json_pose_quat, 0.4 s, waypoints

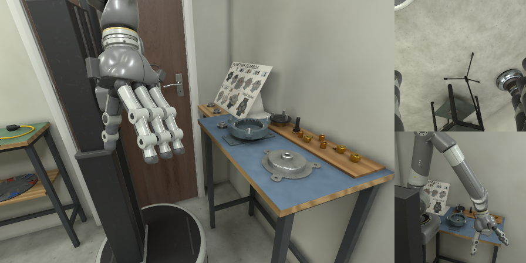R 105 -411 206, -4 -30 -95, 68 -71 19, 152, tips 0 -92 176, 30 90 178, 0 90 178, -30 90 178. Camera 176 -758 372, 15 90 -41, 98 -19 -7
{"arm": {"position": [0.105, -0.411, 0.206], "rotation": [0.135, 0.921, 0.357, -0.077], "gripper": 0.152, "thumb": [0.000, -0.092, 0.176], "index": [0.030, 0.090, 0.178], "middle": [0.000, 0.090, 0.178], "ring": [-0.030, 0.090, 0.178]}}

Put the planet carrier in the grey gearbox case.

{"arm": {"position": [0.138, -0.447, 0.222], "rotation": [0.221, 0.832, 0.494, -0.123]}}
